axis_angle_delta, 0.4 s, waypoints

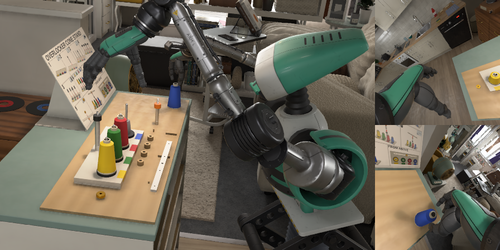R 335 -627 987, 0 0 -100, 32 -95 0, 32, tips 15 14 124, 15 79 125, 7 43 74, -10 40 66, -22 39 60. L 584 121 1251, 0 0 -100, -100 0 0, 96, tips 15 12 123, 21 -106 124, 4 -106 125, -13 -107 122, -28 -104 102. Base. Camera 602 1126 1627, -17 -89 -43, -99 15 8

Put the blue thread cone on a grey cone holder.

right position: 0.1 0.1 -2.8; rotation: 0.13 -0.22 -0.97 0.2; gripper: 3.2; thumb: 0.0 0.0 0.0; index: 0.0 -0.1 0.0; middle: 0.0 0.0 0.0; ring: 0.0 0.0 0.0; little: 0.0 0.0 0.0
left position: 0.0 0.0 0.0
base: 0.0 0.0 0.0
